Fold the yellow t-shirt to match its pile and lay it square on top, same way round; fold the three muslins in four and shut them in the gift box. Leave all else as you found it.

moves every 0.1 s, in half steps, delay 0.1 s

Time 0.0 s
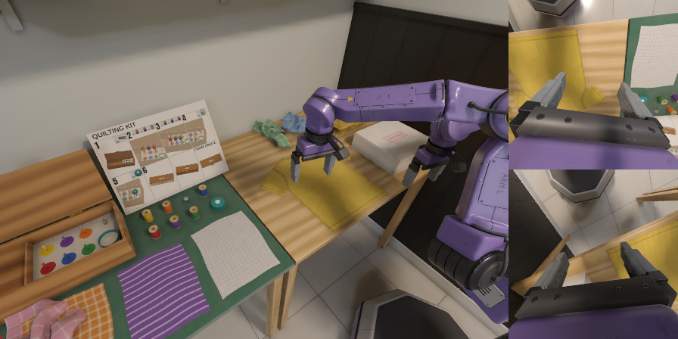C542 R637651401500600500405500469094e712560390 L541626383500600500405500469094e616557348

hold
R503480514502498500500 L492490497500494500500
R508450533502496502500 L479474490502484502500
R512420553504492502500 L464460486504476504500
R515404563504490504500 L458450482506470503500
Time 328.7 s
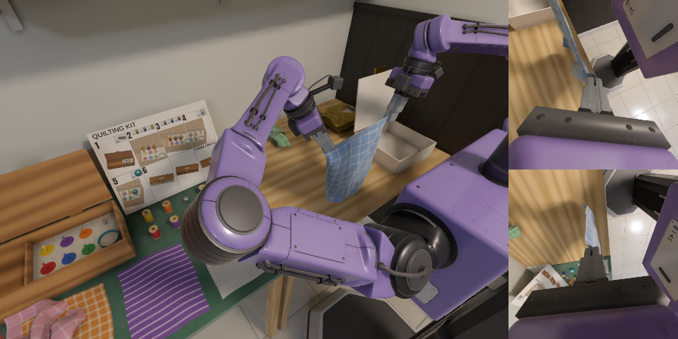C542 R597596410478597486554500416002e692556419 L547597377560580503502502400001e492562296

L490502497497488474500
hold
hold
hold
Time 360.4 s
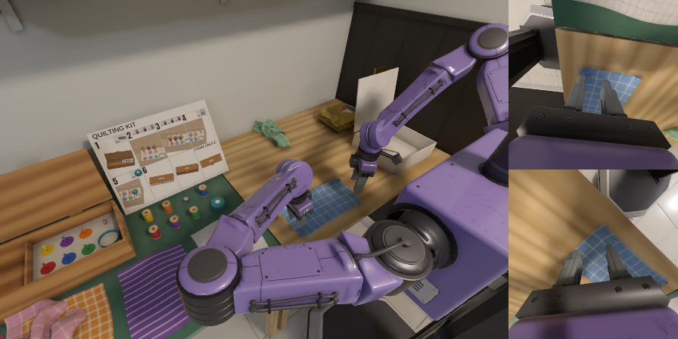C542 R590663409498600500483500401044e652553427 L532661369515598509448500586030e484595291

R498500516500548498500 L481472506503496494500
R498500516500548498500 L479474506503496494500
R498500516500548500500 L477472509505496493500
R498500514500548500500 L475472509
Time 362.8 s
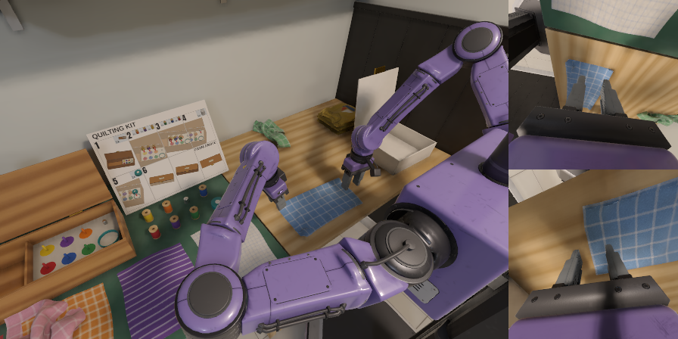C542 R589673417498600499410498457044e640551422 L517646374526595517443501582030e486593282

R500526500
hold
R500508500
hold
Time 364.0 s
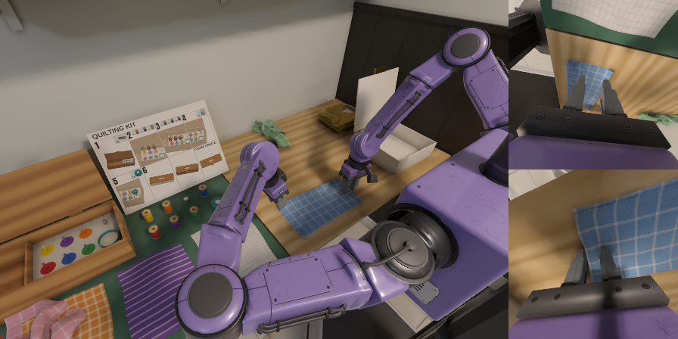C542 R587678416497600499410497457026e635553422 L517646374525595517443500582030e486593283

R487506493
R489506495500500498494
hold
R498506500500500498496
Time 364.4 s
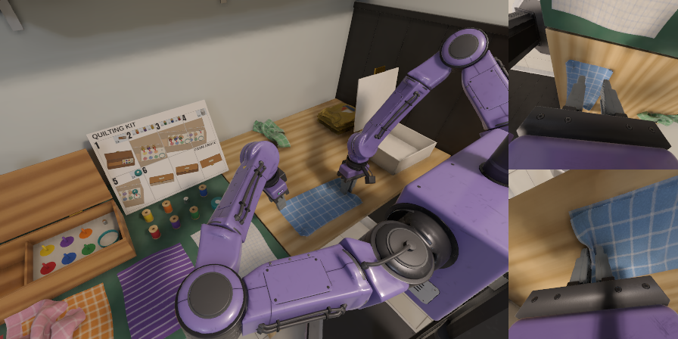C542 R585678415497600499410497457014e634554421 L517646374525595517443500582030e486593282

R500506500
R502506500500500500497
hold
hold
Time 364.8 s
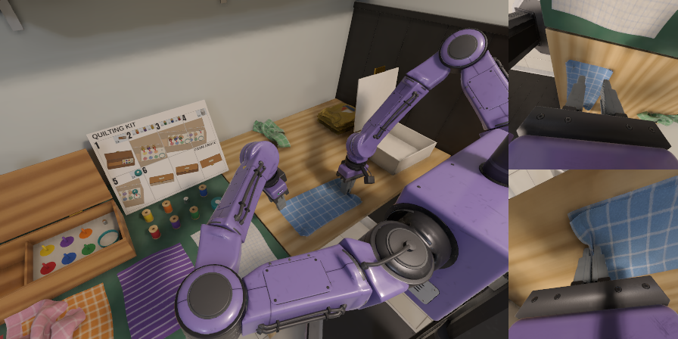C542 R585678415497600499409497458006e633554421 L517646374526595517443500582030e486593282

hold
R500492500500500500497
R496478498e518492502
R490454497498500502500
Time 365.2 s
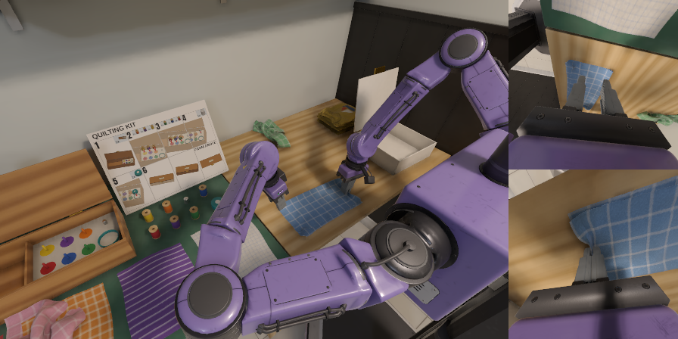C542 R585678414497600499409497458004e634554421 L517646374526595517443500582030e486593282

R487440495498500504500
R489448495
R494470497498500502504
R498488498
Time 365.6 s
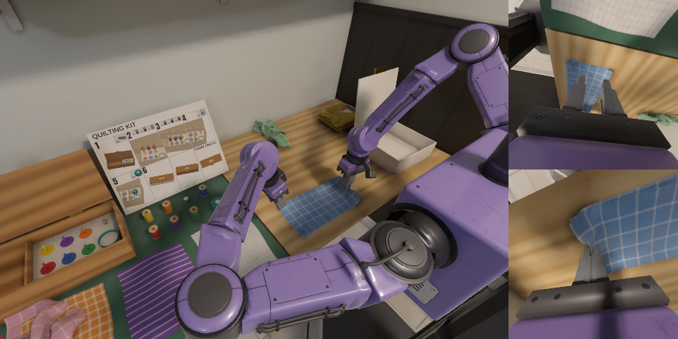C542 R583670414495600498409495458004e639551421 L517646374526595517443500582030e486593282

hold
hold
hold
hold
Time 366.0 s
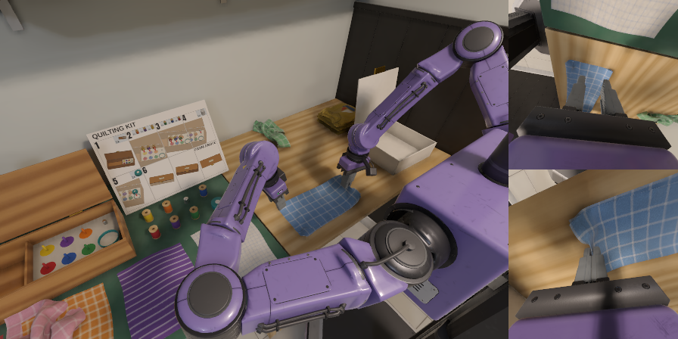C542 R583669414495600498409495458004e640550421 L517646374526595517443501582030e486593282

hold
hold
R494482499
R485462496
R479446494
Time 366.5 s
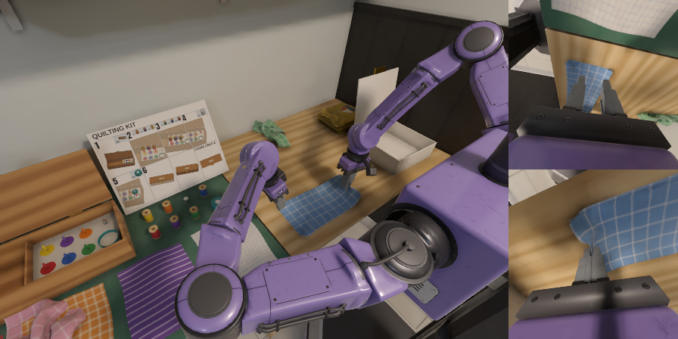C542 R583669414495600498409495458004e640550421 L517646374526595517443501582030e486593282

R477440492
R477442494e519486492
R477442494e517486492
R479444494500500498500e513488493
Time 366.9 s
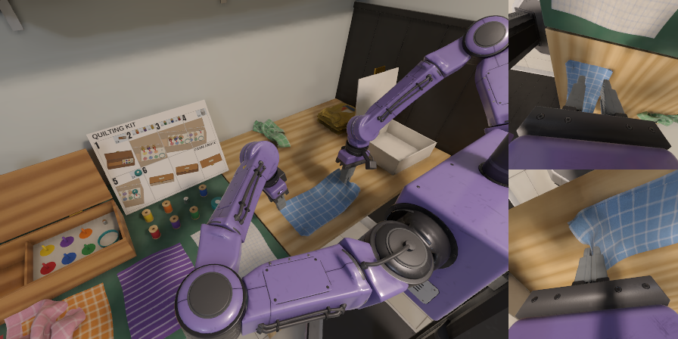C542 R580660413495600498410495458004e643547419 L517646374526595517443500582030e486593282

R479444494e509486487
R477446492502500498500e504486485
R479450492
R485464494
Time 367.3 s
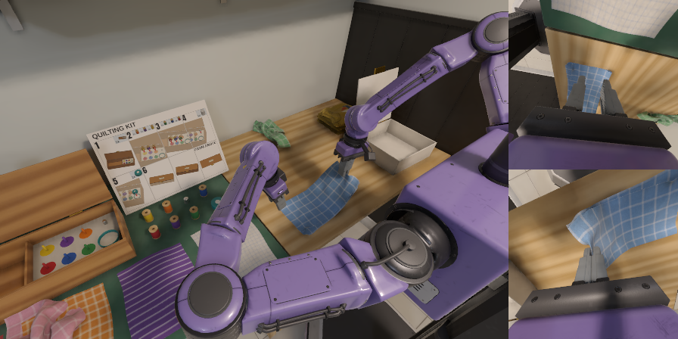C542 R576651412496600498409496458004e645545417 L517646374526595517443501582030e486594283

R492478499
hold
hold
R500500500
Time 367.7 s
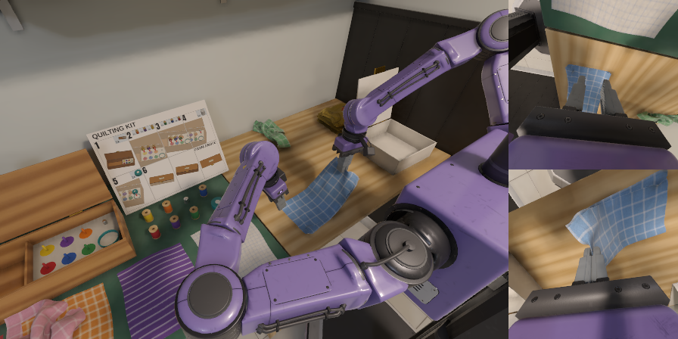C542 R574646411496600499409496458004e645544416 L517646374526595517443500582030e486594282

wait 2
R492478499500500498500
R484454500
R476432501502498498500
R476424503
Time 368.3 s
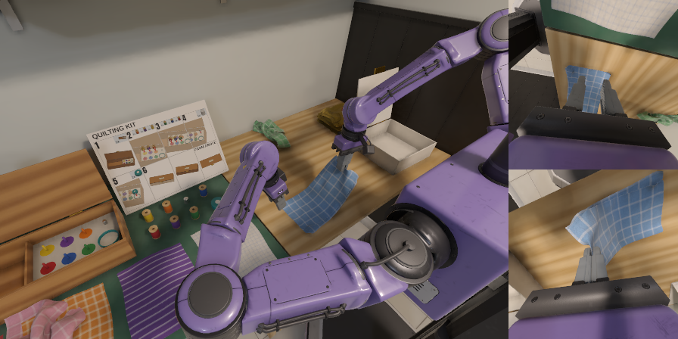C542 R573644411497600498409497458004e645543415 L517646374526595517443500582030e486594282

R480424504e509488489
R485426508500498498500
R489428509500498498500
R491430513502496498500
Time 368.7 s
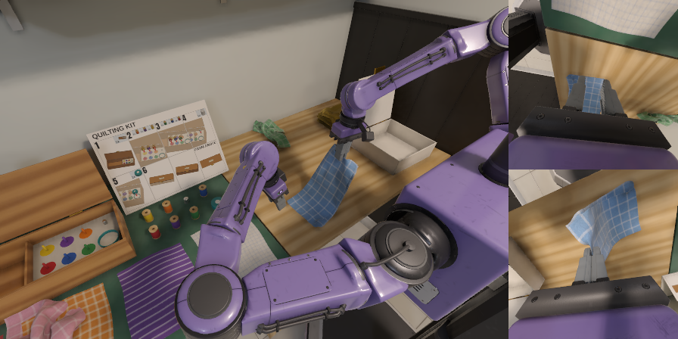C542 R570632412498600499410497457004e647540413 L517646374526595517443500582030e486593282

R496430515504496500500
R498430516
R500432518506498499500e519490490
R502434520506498499500e517492490
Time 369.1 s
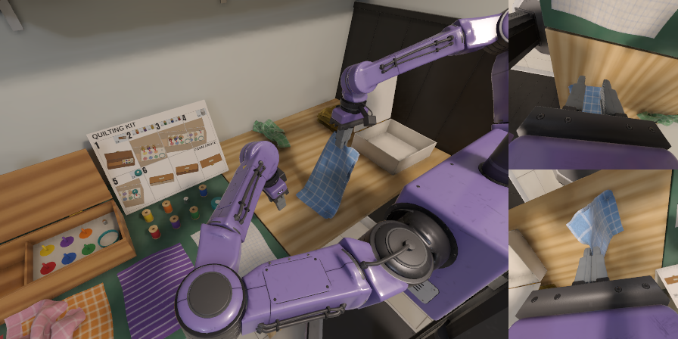C542 R569621414498600501411498455004e649538411 L517646374526595517443501582030e486593282

R502436522506496499500
R502438522504496502500
R505440524504496502500
R509442525504496502500
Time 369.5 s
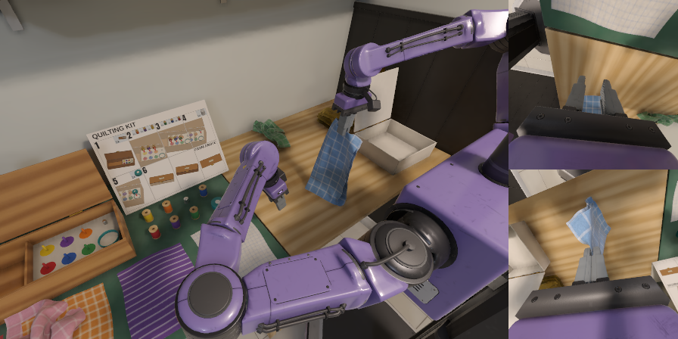C542 R569611417498600503411500454004e652537409 L517646374526595517443501582030e486594282

R517446526506498501500
R523448530506496501500
R529450531
R536452534504496502500
